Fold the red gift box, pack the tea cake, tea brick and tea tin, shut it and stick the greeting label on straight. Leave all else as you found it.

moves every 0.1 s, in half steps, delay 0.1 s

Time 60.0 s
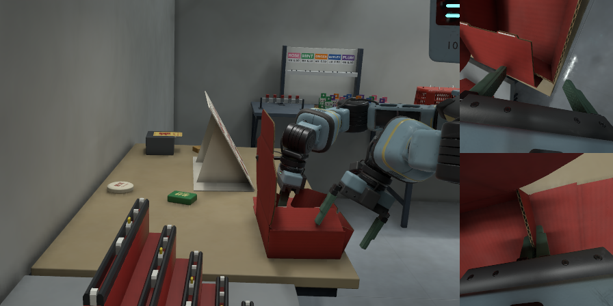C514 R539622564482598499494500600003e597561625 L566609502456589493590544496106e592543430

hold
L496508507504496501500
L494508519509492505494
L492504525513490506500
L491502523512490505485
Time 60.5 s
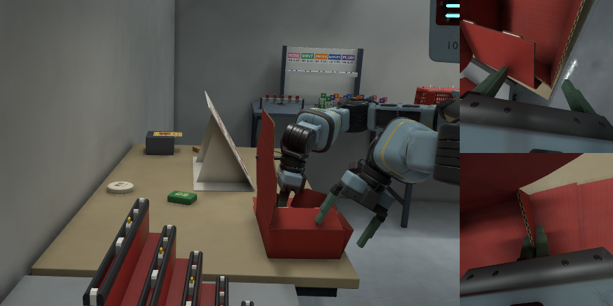C514 R539622564482598499494500600003e597561625 L566609505453588495588547502100e592544431

L486494520507494504500
L484492513501498498486
L481488507
L484490507501500498494
L483494504
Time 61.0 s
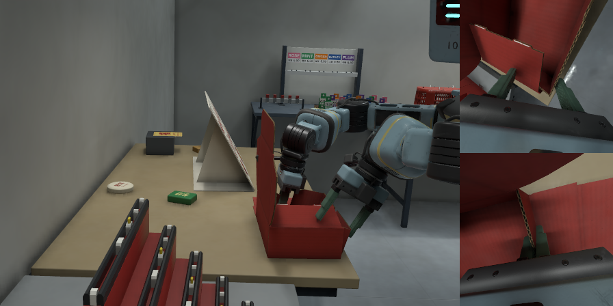C514 R539622564482598499494500600002e597561625 L563606509451587497587549508068e591544434

L485498503
hold
hold
hold
hold
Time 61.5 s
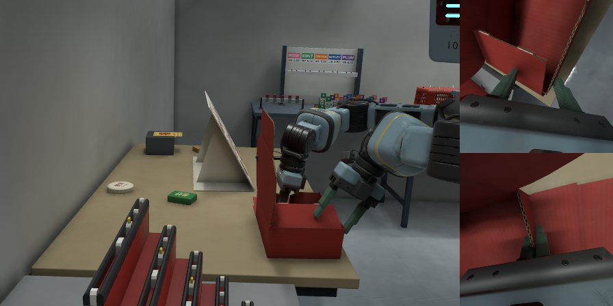C514 R539622564482598499495500600002e597561625 L561605509451587497587549508068e591544434

L491514516501502490497
L490522531502502476491
L491514526505498454500
L491498514507494436500
L492490509512484427500e491516526
